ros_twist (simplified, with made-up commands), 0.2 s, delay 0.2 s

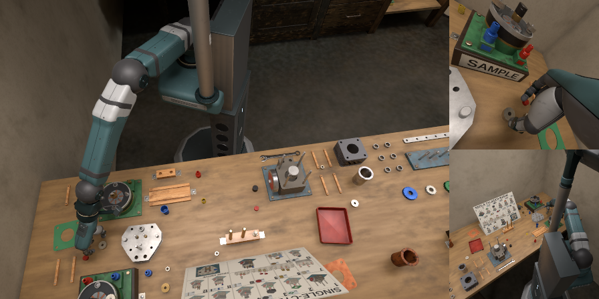R 152 748 55, 0 2 -100, 15 99 2, 25, tips 16 19 124, 15 74 126, 7 44 74. Base. Camera -323 785 1014, 15 -47 -87, -96 -30 -1

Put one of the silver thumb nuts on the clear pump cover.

twist: {linear: {x: 0.003, y: -0.002, z: -0.096}, angular: {x: 0.00, y: 0.00, z: 0.00}}
gripper: {position: 0.025}
thumb: {thumb_x: 0.000, thumb_y: 0.000, thumb_z: 0.000}
index: {index_x: 0.000, index_y: 0.000, index_z: 0.000}
middle: {middle_x: 0.000, middle_y: 0.000, middle_z: 0.000}
cmd_vel: {linear: {x: 0.000, y: 0.000}, angular: {z: 0.00}}
